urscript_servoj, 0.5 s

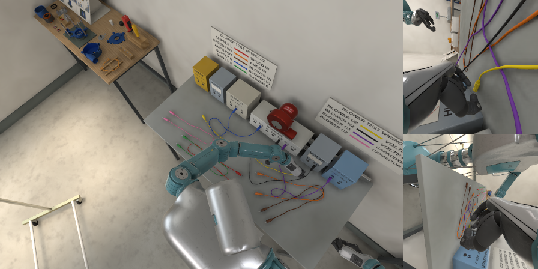R joints 20 98 -41 96 155 -61 -157, 378 -422 138, 58 27 -77, -42 91 0, 13, tips 17 27 106, 18 66 108, 7 44 74. L joints 62 7 -75 61 78 -31 -79, 573 -93 22, 61 -20 -77, 27 96 -4, 12, tips 17 -27 106, 18 -66 108, 7 -43 74. Torso joints 352. Base. Camera 24 -63 1358, 23 35 -91, 69 -72 -11
servoj([0.3441, 1.7109, -0.7119, 1.6824, 2.7098, -1.0707, -2.7467]) # right
rq_move(221) # right
set_thumb([0.017, 0.027, 0.106]) # right
set_index([0.018, 0.066, 0.108]) # right
set_middle([0.007, 0.044, 0.074]) # right
servoj([1.0779, 0.1136, -1.3141, 1.0703, 1.3544, -0.5486, -1.3860]) # left
rq_move(222) # left
set_thumb([0.017, -0.027, 0.106]) # left
set_index([0.018, -0.066, 0.108]) # left
set_middle([0.007, -0.043, 0.074]) # left
set_torso([0.352])
set_base([0.000, 0.000, 0.0000])

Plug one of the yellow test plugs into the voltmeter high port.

rq_move(220) # right
set_index([0.017, 0.067, 0.108]) # right
servoj([1.0902, 0.0528, -1.3014, 0.9767, 1.4577, -0.6022, -1.5742]) # left
set_base([0.000, 0.000, 0.0002])
